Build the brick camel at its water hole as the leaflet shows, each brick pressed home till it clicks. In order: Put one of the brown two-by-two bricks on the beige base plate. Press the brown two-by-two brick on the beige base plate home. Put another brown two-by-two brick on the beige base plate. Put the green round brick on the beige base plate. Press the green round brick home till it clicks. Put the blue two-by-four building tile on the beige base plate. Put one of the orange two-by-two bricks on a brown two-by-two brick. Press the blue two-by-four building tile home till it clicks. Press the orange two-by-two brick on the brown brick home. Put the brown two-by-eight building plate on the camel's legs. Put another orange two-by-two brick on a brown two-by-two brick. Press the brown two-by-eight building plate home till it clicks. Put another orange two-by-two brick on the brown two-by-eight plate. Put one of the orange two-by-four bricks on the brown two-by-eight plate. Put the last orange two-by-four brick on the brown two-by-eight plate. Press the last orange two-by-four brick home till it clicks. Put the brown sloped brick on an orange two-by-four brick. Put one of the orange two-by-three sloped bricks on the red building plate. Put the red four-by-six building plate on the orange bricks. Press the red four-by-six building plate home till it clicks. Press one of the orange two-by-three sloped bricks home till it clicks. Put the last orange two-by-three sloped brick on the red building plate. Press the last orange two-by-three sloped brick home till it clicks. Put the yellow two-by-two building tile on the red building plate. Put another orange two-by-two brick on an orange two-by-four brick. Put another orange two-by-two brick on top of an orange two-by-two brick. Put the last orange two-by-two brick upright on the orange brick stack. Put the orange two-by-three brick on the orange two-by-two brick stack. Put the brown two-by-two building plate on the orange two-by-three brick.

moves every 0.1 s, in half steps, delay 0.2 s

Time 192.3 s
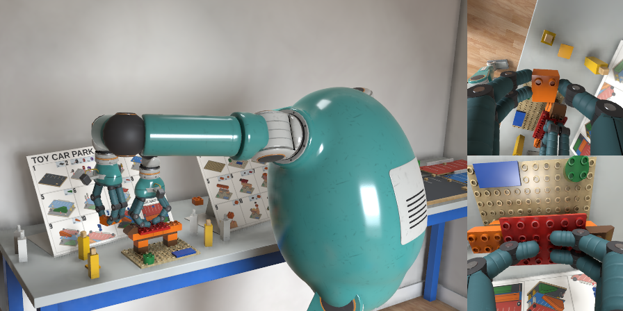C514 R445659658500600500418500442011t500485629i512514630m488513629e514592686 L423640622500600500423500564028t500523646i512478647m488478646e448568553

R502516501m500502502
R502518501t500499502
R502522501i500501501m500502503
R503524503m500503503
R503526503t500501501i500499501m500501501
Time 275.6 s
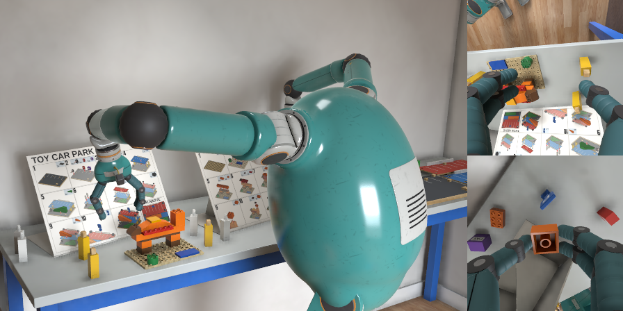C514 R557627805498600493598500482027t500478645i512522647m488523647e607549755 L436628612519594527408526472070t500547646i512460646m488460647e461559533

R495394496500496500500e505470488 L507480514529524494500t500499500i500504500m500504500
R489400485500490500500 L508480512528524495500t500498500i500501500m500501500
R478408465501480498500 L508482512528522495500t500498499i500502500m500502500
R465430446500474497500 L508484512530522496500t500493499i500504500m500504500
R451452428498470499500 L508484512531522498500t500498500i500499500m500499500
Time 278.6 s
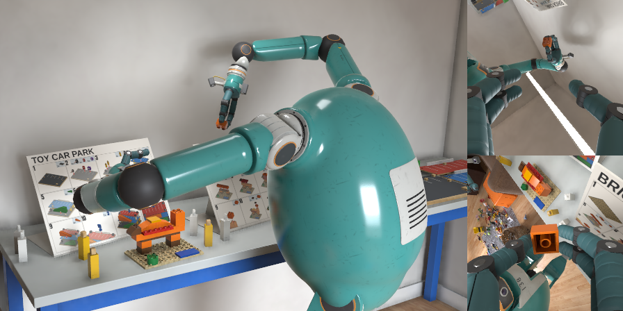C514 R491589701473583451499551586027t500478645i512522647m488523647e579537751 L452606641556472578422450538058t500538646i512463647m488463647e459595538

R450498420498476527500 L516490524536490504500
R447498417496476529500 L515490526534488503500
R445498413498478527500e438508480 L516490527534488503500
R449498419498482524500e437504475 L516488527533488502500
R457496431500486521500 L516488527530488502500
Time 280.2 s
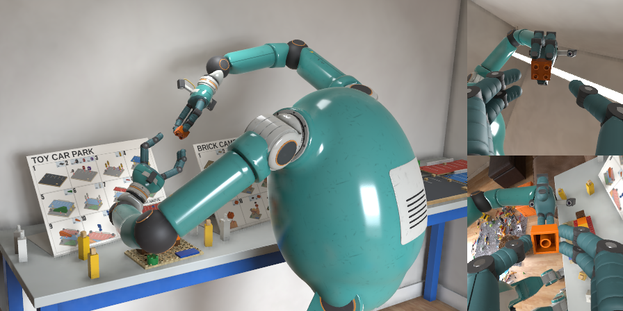C514 R468588665461568438454543577027t500478645i512522647m488523647e553541743 L460599654544436562423437490058t500538646i512463647m488463647e464620551

R500500500 L515486516
L517486517500498503500
L515486516
L512488513
L506494508
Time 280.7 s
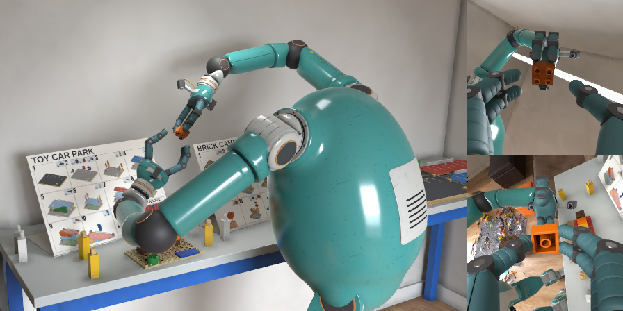C514 R468588665461568438454543577027t500478645i512522647m488523647e552541743 L464596658545436563424436489058t500538646i512463647m488463647e463621552

hold
hold
hold
L505496504t500495500i500505500m500505500
L506492508
L508490509t500495500i500505500m500505500
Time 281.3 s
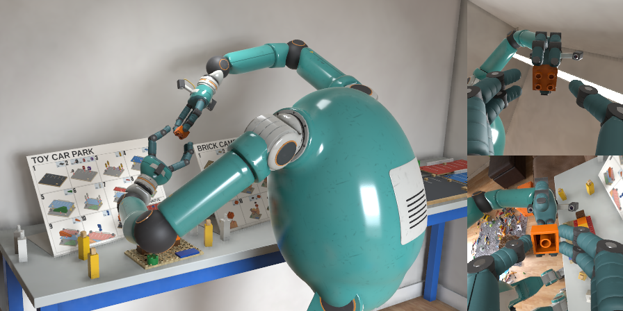C514 R468588665461568438454543577027t500478645i512522647m488523647e552541743 L465595659545436563424436489056t500537646i512464647m488464647e463621553

L508492509500500497500t500498500i500501500m500501500
Lt500495499i500504500m500504500
L502498501t500498500i500501500m500502500
Lt500495499i500504499m500504499
Lt500501500i500501500m500501500
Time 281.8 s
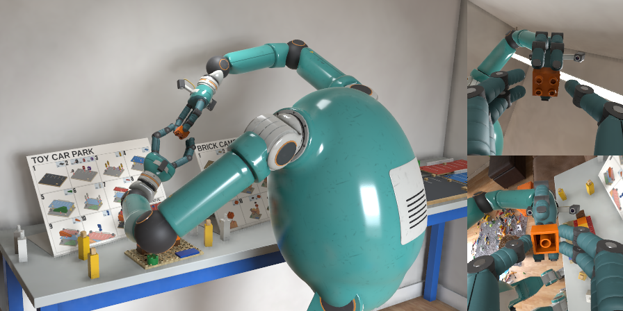C514 R468588665461568438454543577027t500478645i512522647m488523647e552541743 L466593661544436563423437489044t500531645i512469647m488470647e463622554

Lt500496500i500504500m500504500
Lt500496500i500504500m500504500
Li500505500m500505500
Lt500495500i500504500m500505500
Lt500496500i500504500m500505500
Lt500496500i500504500m500505500
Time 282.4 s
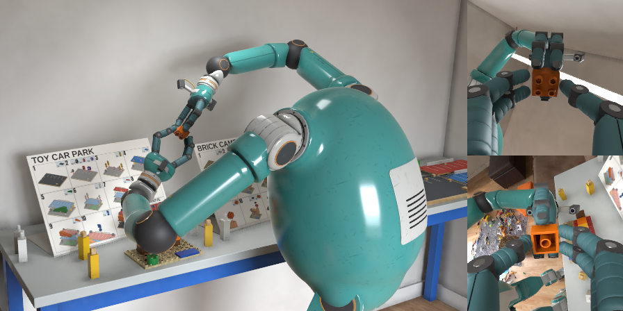C514 R468588665461568438454543577027t500478645i512522647m488523647e552541743 L466593661544436563423437489031t500524645i512476646m488476646e463622554

Lt500501500i500504500m500501500
Lt500501500i500501500m500499500
Lt500496499i500502500m500503499
Lt500491498i500504499m500506499
Lt500489497i500507498m500509498
hold
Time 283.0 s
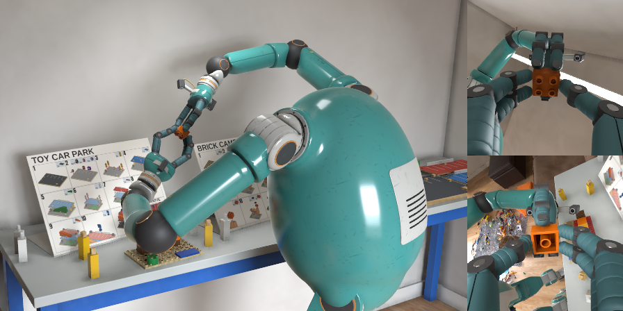C514 R468588665461568438454543577027t500478645i512522647m488523647e552541743 L466593661544436563423437489028t500523645i512478647m488478647e463622554

Lt500490497i500508498
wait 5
Rt500503499i500497499m500497499
Rt500499500i500499500m500499500
Rt500499500i500502500m500502500
Rt500497500i500503500m500503500
Rt500496500i500504500m500504500
Rt500492500i500508500m500508500
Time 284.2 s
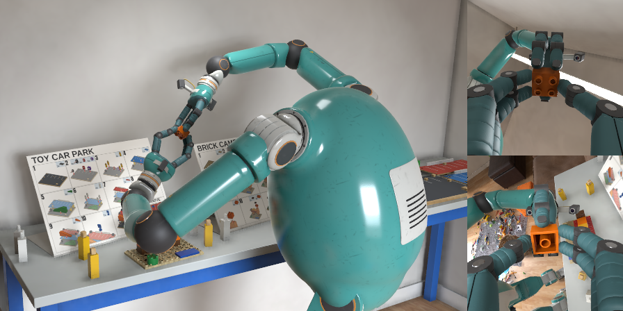C514 R468588665461568438454543577031t500476646i512524647m488524647e552541743 L466593661544436563423437489027t500522645i512478646m488478647e463622554

Rt500485500i500515500m500515500
Rt500486500i500514500m500514500
hold
hold
hold
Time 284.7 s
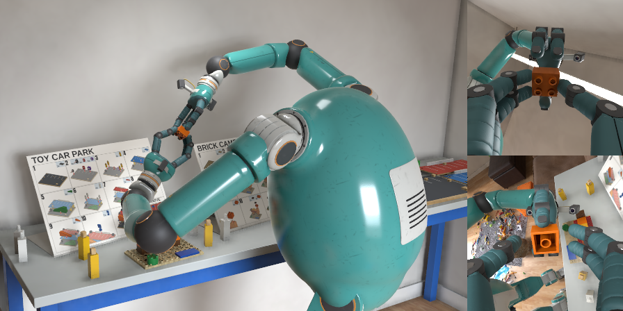C514 R468588665461568438454543577062t500460646i512539647m488539647e552541743 L466593661544436563423437489027t500522645i512478646m488478647e463622554

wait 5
R503496503
R508490509
R513480519
R518472531
R526476549505496504500 L497500497499502504500
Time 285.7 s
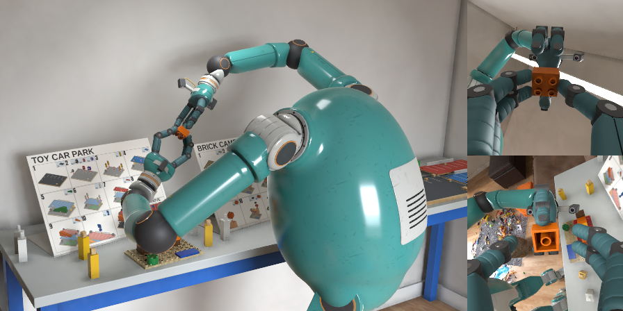C514 R469586666461568438454543577065t500459646i512540647m488541647e555540744 L466593661544436563423437489027t500522645i512478646m488478647e463622554

R536494571511486512500e559512533 L494504495499504510500
R541510581515478516500e559520533 L489508491500506516500
R539520581519476514500e550518525 L486512488498510524500
R534522574525474511500e540516518 L484514488497512531500
R531520569526474509500e535512514 L484518494495512533500
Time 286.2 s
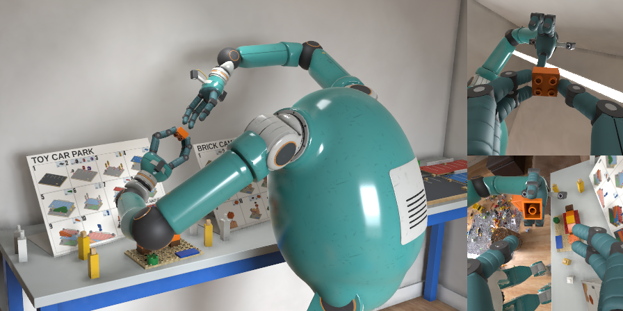C514 R478584684462570440442532575065t500459646i512540647m488541647e569543751 L465595659552440561429430492027t500522645i512478646m488478647e460617555

R530520566526474509500e532510512 L486522501495512533500
R532516564525474511500e529508509 L489518506494512534500
R530510560525472508500e529500506 L491516511494512534500
R528510559523472507500 L492516509494512534500
R528506556523472507500 L494514510491510535500
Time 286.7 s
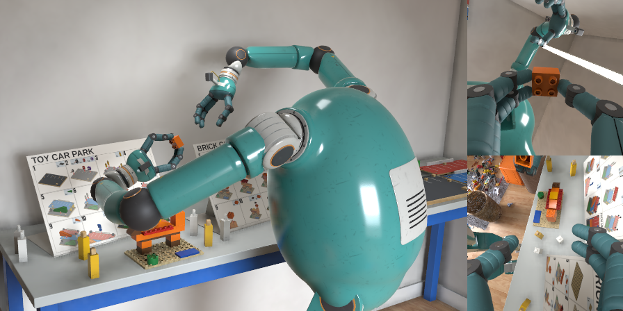C514 R487590703468580450423508563065t500459646i512540647m488541647e578546754 L462600659574464556454411503027t500522645i512478646m488478647e452609562

R528506556524472505500 L494514510491510535500
R528504556524472505500 L494514510491510535500
R528502553523470504500 L496514510490510533500e482458524
R528500553521470503500 L498514509488508535500
R527500552521470503500 L498514509488508535500
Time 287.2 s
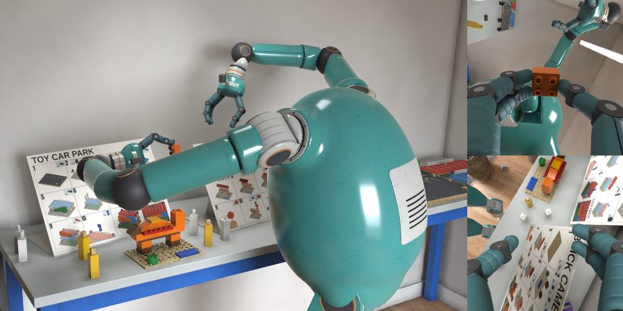C514 R496591720476589462407490536065t500459646i512540647m488541647e583546755 L460605662587498548489402515027t500522645i512478646m488478647e447599570

R527502552521468503500 L498514509487508534500
R527502552520468501500e514494499 L498514509487506534500
R528500553518468500500 L501514508488506535500
R527500552520468501500 L502514507488506535500
R527502552518468500500 L502516507487504534500
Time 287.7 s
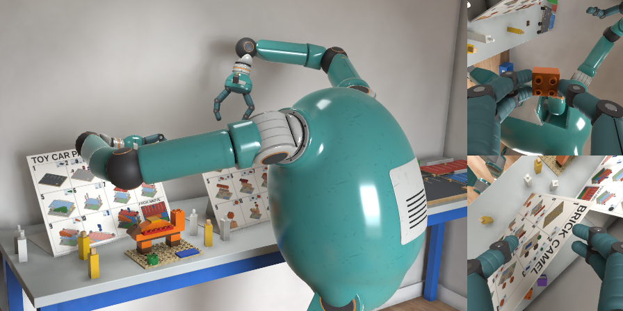C514 R503592733483595473402484508065t500459646i512540647m488541647e587546756 L460610663587528541519405525027t500522645i512478646m488478647e444589574

R528500553517468499500 L502512507485504532500
R528500553518468497500 L503514505484502534500
R528502553518466497500 L505516507486502535500m500509497
R528500556515466497500 L506516505486502535500
R530500557514466496500 L506516505487500534500
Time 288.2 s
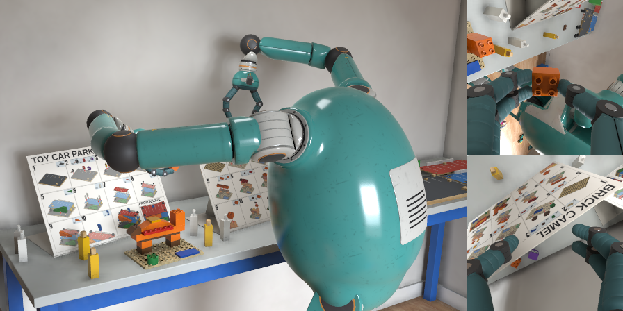C514 R511592750491599486405487471065t500459646i512540647m488541647e591546756 L460615665572562531552422536027t500522645i512478646m488478647e443581577

R530502557514466496500e511494499 L506516505485500532500
R530502557512464495500 L506516505484498534500
R533500560512464495500 L506516505486498535500
R533500563512464495500 L506516505487498534500
R535502567508464497500 L510520506485496532500
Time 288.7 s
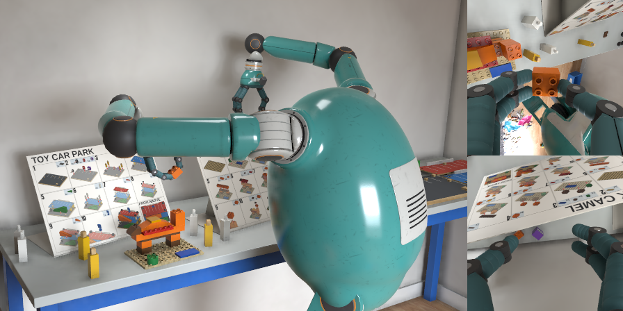C514 R519592765497600496418495443065t500459646i512540647m488541647e594546756 L461620666550584522571446545027t500523645i512478646m488479647e442573580

R538502572504464498500 L510522506484494534500
R543504579501464498500 L509522505486494535500e502472531
R542506583500462500500 L509524505487494534500
R543512588500464500500 L509526505485492532500
R545524589501470498500 L509532505485492532500
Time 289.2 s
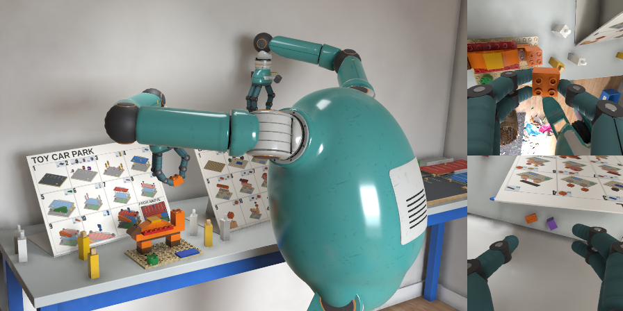C514 R531593787500600500445500417065t500459646i512540647m488541647e598549756 L463627667517598510582481554027t500523645i512478646m488479646e442567588

R537542582503480500500 L507540504489492525500
R528564572502490501500e493522505 L505554504491492511500
R517582551e489522506 L502556501
R504594530 L500544500
R497604513 L500526500
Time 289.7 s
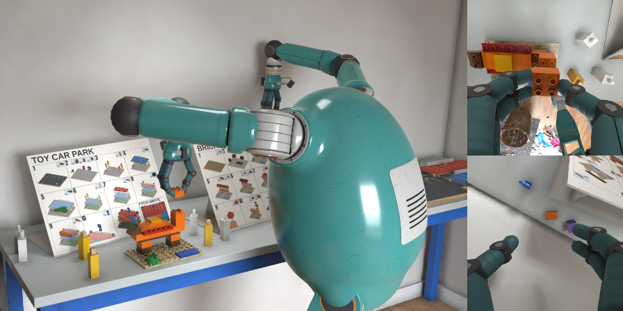C514 R540605807500600500458500409065t500458646i512540647m488541647e596554758 L464638668500600500580500560027t500523645i512478646m488479646e443569597

R495606506 L500510500
R495606503
R494606500
R488602492
R473596485e475538502
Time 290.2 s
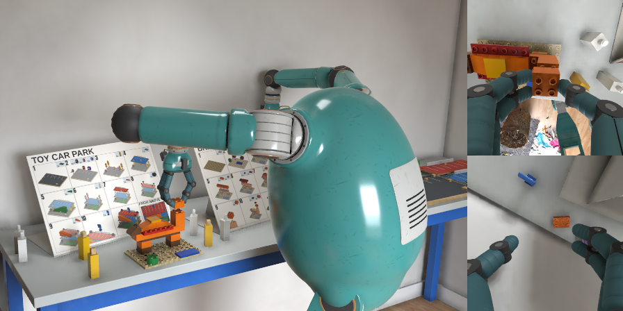C514 R539636810500600500459500409065t500458646i512540647m488541647e593566760 L464643668500600500580500560027t500523645i512478646m488479646e443571597

R460578479e465532501
R451556474e462526499
R454536476
R465520483
R481512489
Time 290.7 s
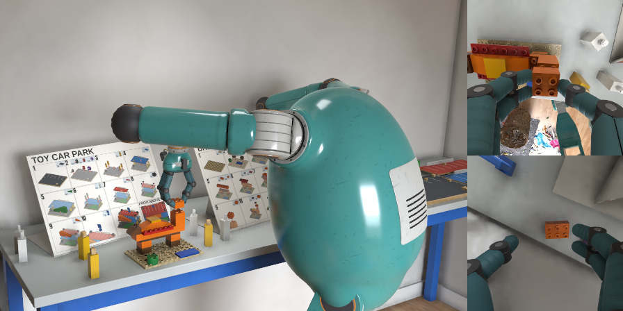C514 R530655805500600500459500409065t500458646i512540647m488541647e584574760 L464643668500600500580500560027t500523645i512478646m488479646e443571597

R491504495
hold
hold
hold
hold
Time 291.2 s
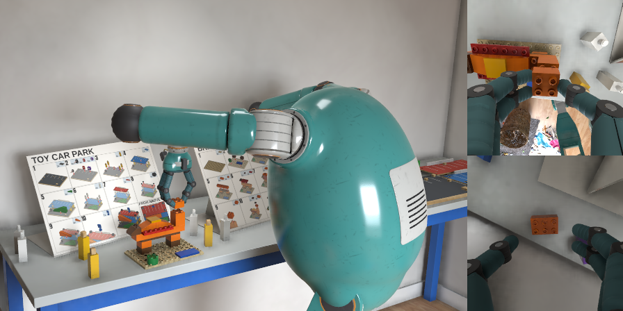C514 R526657803500600500459500409065t500458646i512540647m488541647e583575760 L464643668500600500580500560027t500523645i512478646m488479646e443571597

L502504504497500500500t500488496i500510497m500510497
L503510505496502499500t500481493i500515495m500516495
L503512503496502499500t500478491i500517494m500518494
L502512501i500517494
L500510500t500478491
L501506498
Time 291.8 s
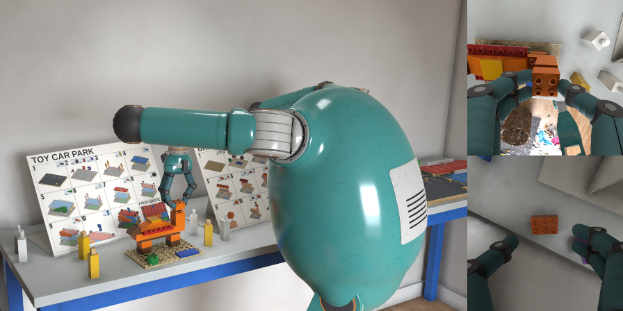C514 R526657803500600500459500409065t500458646i512540647m488541647e583575760 L465645669500600497580501560026t500522645i512479646m488479646e444573600

L501504498
L497502500
hold
L499502502
L502502501
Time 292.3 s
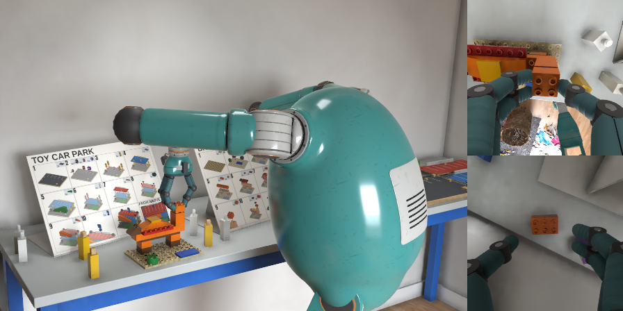C514 R526657803500600500459500409065t500458646i512540647m488541647e583575760 L465646669500600497580501560026t500522645i512479646m488479646e444573600

hold
L503506500
L501508498
L501512498499500502500
L501514498
L501516498497500500500
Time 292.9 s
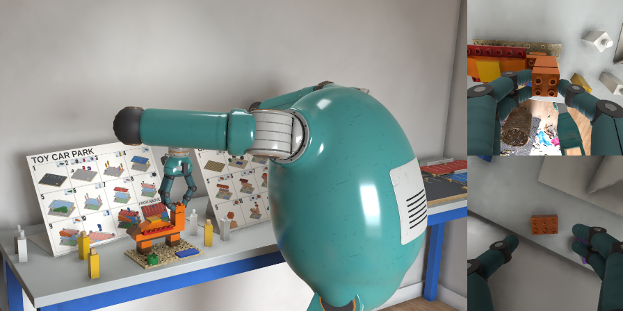C514 R526657803500600500459500409065t500458646i512540647m488541647e583575760 L465647669499600497580502560026t500522645i512479646m488479646e444573600

L500516497497500500500
L501518496
L501522496497500503500
hold
hold
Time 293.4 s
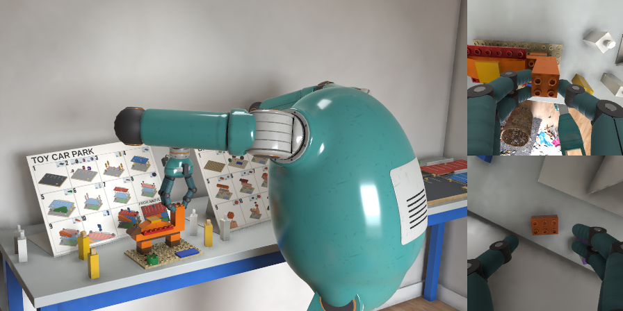C514 R526657803500600500459500409065t500458646i512540647m488541647e583575760 L465647669497600497580504560025t500521644i512478646m488479646e444574601

L500510497498500496500t500484494i500513496m500514496
L498500499501500493500t500494498i500505499m500505499
L498498499t500501500i500499500m500499500
L500496500t500502500i500498500m500498500
L500484500t500502500i500497500m500497500
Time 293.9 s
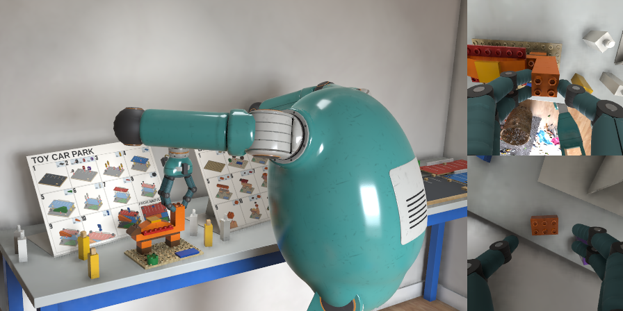C514 R526657803500600500459500409065t500458646i512540647m488541647e583576760 L465647669501600497580501560029t500523645i512477646m488477647e444574600

L497470495t500503500i500496500m500496500
L483470467t500512500i500488500m500488500
L467478437t500513500i500488500m500488500
L457486418503500500500
L454492410e498478401
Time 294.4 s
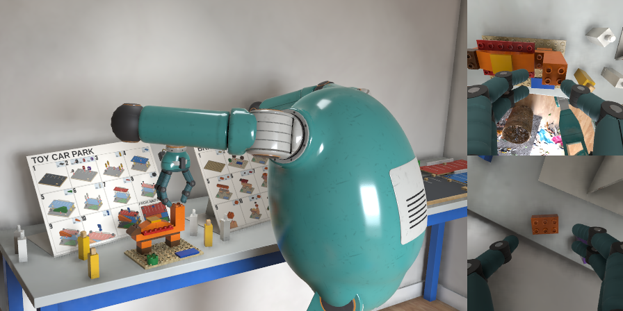C514 R526657803500600500459500409065t500458646i512540647m488541647e583575760 L460641659500600497580501560052t500535645i512466647m488466647e443570592

L452496409
L452498409t500501501
L452500409500500500500
L451500410
L451500410
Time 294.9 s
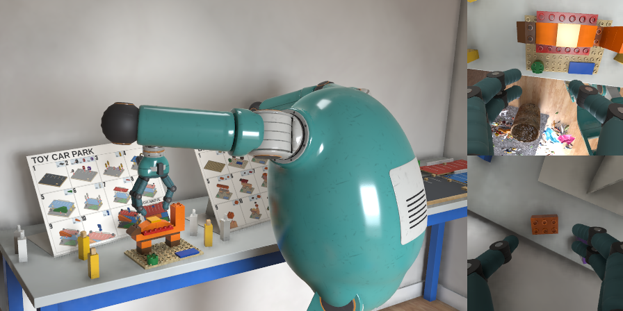C514 R526657803500600500459500409065t500458646i512540647m488541647e583575760 L448640637500600499580501560057t500538646i512464646m488464647e445565564

L451500410500500500500
L455500414
L459502422502500501500
L467502440
L479500460
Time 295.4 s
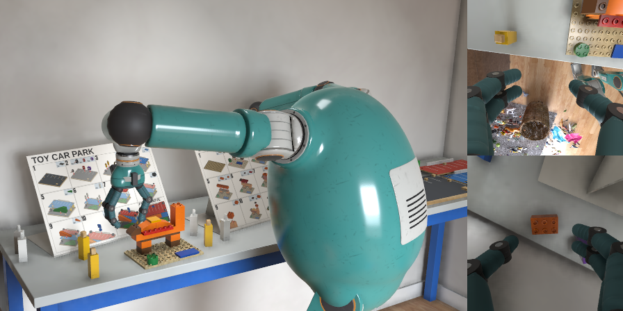C514 R526657803500600500459500409065t500458646i512540647m488541647e583575760 L435640613500600500580500560057t500538646i512464646m488464647e454560543

L490500481
hold
hold
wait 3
Re494488500
Re490478499
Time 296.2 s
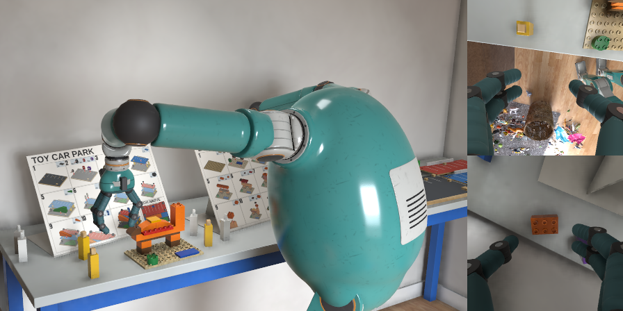C514 R526657803500600500459500409065t500458646i512540647m488541647e583575760 L433640608500600500580500560057t500538646i512464646m488464647e456559540

Re486474498
Re484474497
Re484476497
Re484478497
Re483478496 Le500492503
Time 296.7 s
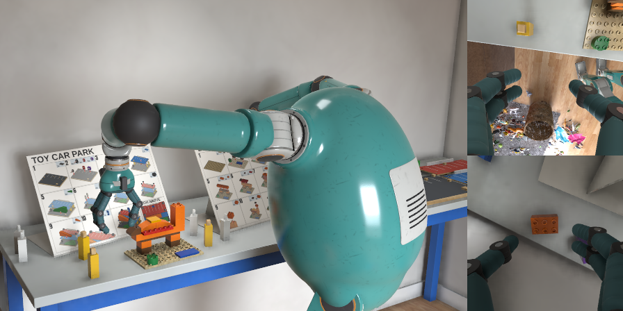C514 R526657803500600501459500409065t500458646i512540647m488541647e579569759 L433640608500600500580500560057t500538646i512464646m488464647e456559540

Re481478494
Re480480493
R501502498e481482494
Re480480493
hold
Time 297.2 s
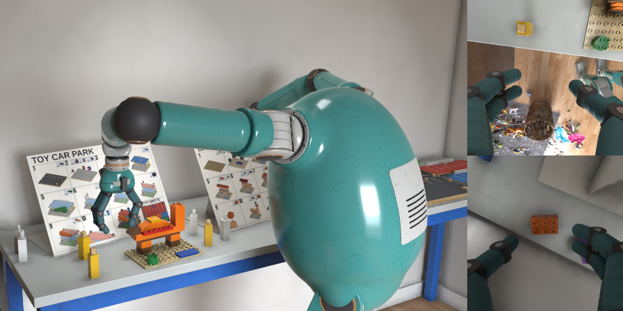C514 R526657803500600501459500409065t500458646i512540647m488541647e574563758 L433639608500600500580500560057t500538646i512464646m488464647e456558540

hold
R502500501
hold
hold
R500502500t500501500i500499500m500499500
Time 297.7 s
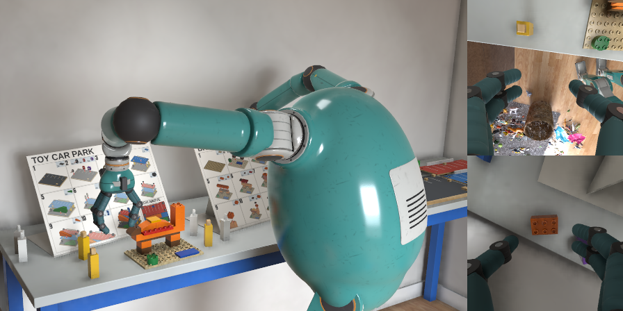C514 R526657803500600501459500409065t500458646i512540647m488541647e573562757 L433640608500600500580500560057t500538646i512464646m488464647e456558540

R497512500t500503500i500498500m500498500
R496524502t500506499i500496499m500496499
R495540503498502499500t500502500i500498500m500498500 L500500500
R496550505t500499500i500501500e492554501
R499550502i500501500m500501500
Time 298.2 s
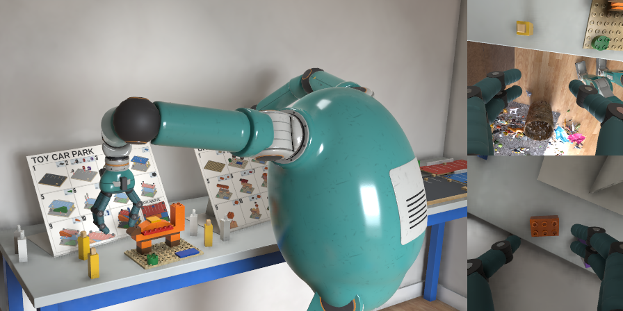C514 R525664803500600500458500409058t500462645i512538647m488538646e570566757 L433640608500600500580500560057t500538646i512464646m488464647e456558540

R502542501i500501500
R500532500
R500522500
hold
R500504500
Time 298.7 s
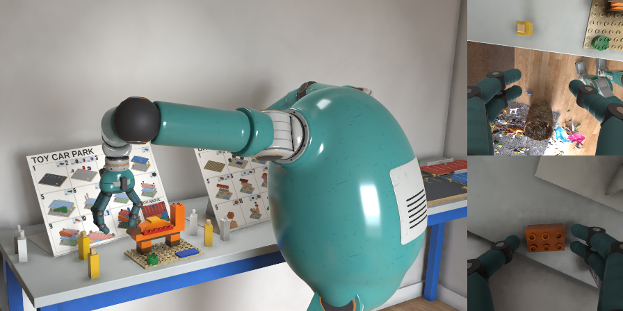C514 R525673804500600500458500409061t500460645i512539647m488539646e569576757 L433640608500600500580500560057t500538646i512464646m488464647e456558540

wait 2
Rt500504500i500496500m500496500
Rt500505500i500495500m500495500
Rt500505500i500495500
Rt500505500i500495500m500495500
Rt500505500i500495500m500495500
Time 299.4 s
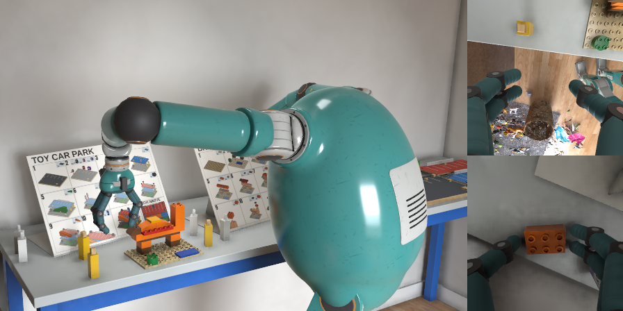C514 R525673804500600500458500409053t500464646i512535647m488535646e569576757 L433640608500600500580500560057t500538646i512464646m488464647e456558540

Rt500505500i500495500m500495500
Rt500505500i500495500m500495500
Rt500501500i500499500m500499500
Rt500503499i500497499m500498500
Rt500506498i500496499m500496499
hold
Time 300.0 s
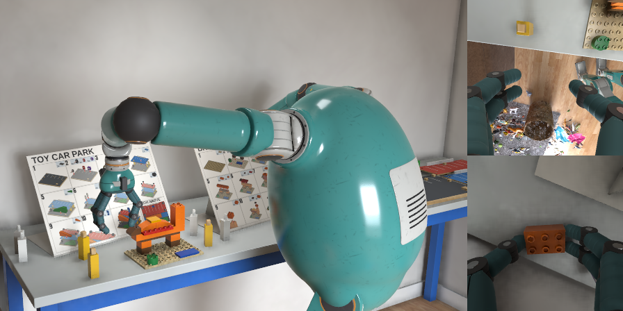C514 R525673804500600500458500409045t500468646i512531647m488531647e569576757 L433640608500600500580500560057t500538646i512464646m488464647e456558540

Rt500506499i500495499
hold
hold
hold
hold
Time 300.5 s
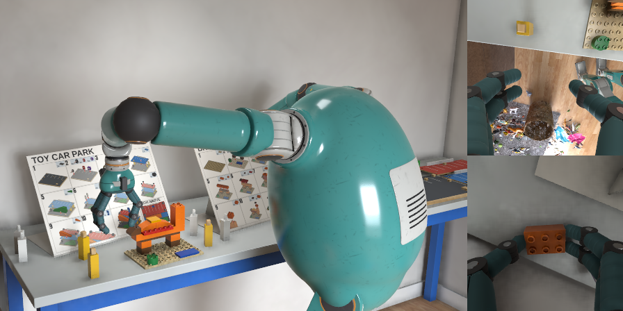C514 R525673804500600500458500409044t500469645i512530647m488531646e569576757 L433640608500600500580500560057t500538646i512464646m488464647e456558540

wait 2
R498488499
R495472496
R492450491
R489432488
R480414483
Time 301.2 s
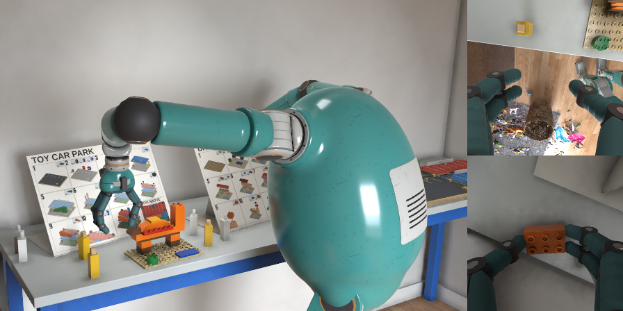C514 R524665802500600500458500409044t500469645i512530647m488531646e570571757 L433640608500600500580500560057t500538646i512464646m488464647e456558540

R470406477
R461402472
R458404472
R460404473
R464404471e489448485
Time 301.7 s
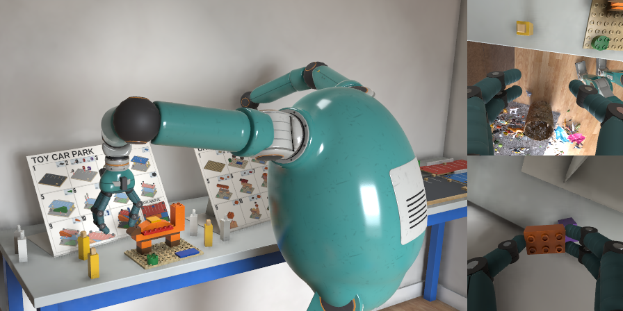C514 R515641796500600500458500409044t500469645i512530647m488531646e573556756 L433640608500600500580500560057t500538646i512464646m488464647e456558540

R470402471
R474400469
R475400468
R475406462e496456480
R472420444498502499500e493454478
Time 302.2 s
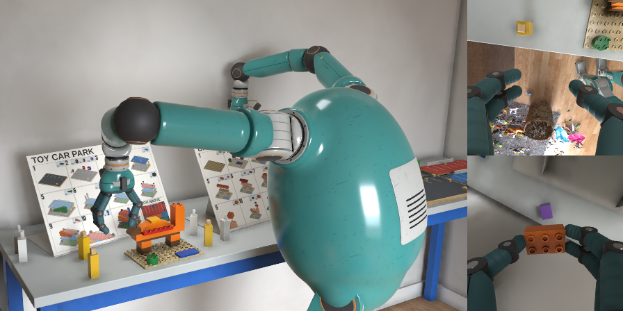C514 R507614788500600500458500409044t500469645i512530647m488531646e572543752 L433639608500600500580500560057t500538646i512464646m488464647e456558540

R468434427500506500500e494456479
R465454415500508500500e492464482
R465466406500510500500e490470481
R464480401498512499500e484472478
R463490399498512499500e480476477
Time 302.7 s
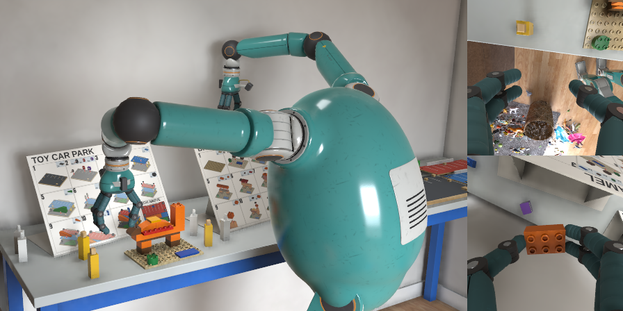C514 R498598768500600500452500412044t500469645i512530647m488531646e570532747 L433640608500600500580500560057t500538646i512464646m488464647e456558540

R464494398500512500500e473474474
R466500399500512500500e471476472
R466500399499514502500e465478470
R466498399499514502500
R467504398498514499500
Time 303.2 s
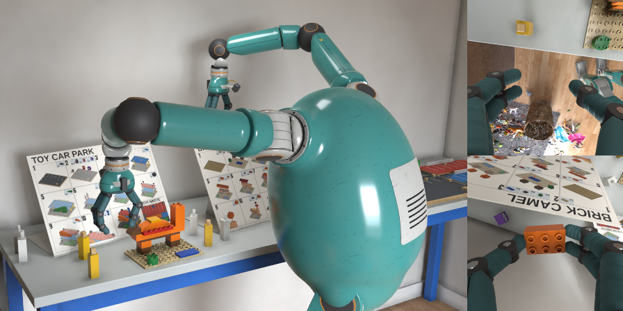C514 R489596739500600500442500418044t500469645i512530647m488531646e563525739 L433639608499600500580500560057t500538646i512464646m488464647e456558540

R464498398500514500500e457484461
R466500399500514500500e455482454
R466498399500514500500e454484450
R466500399499512502500e451488447
R466500399499512502500e452492445
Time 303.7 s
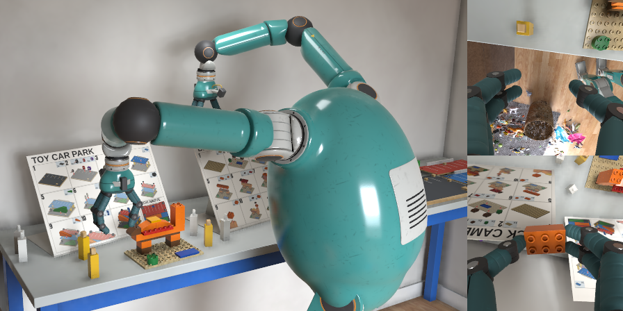C514 R478596708500600501431501428044t500469645i512530647m488531646e550521727 L433639608500600500580500560057t500538646i512464646m488464647e456558540

R467510400500514500500e452500445
R466518402500512500500e449504440
R468532406499510502500e449510440
R469548413499510502500e449520443
R476574429498510499500e450534454
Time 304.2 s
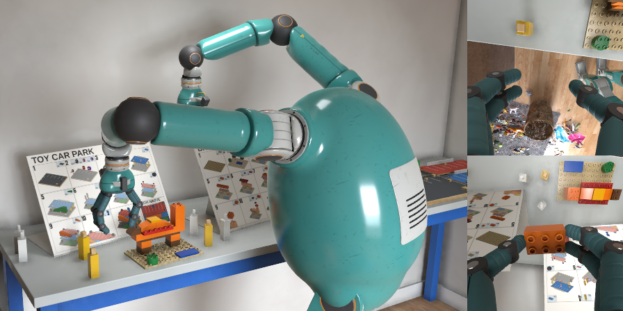C514 R469602681500600500423500436044t500469645i512530647m488531646e536520711 L433639608499600500580500560057t500538646i512464646m488464647e456558540

R480584446500508500500e458536463
R488594465500506503500e463542476
R494604482e465550488
R498588493e475540492
R501578498
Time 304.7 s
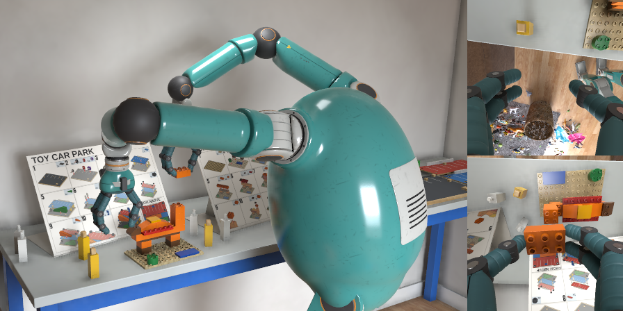C514 R465624670500600500420500440044t500469645i512530647m488531646e524532701 L433639608500600500580500560057t500538646i512464646m488464647e456558540

R500554500
R500538500
R499516502
hold
hold
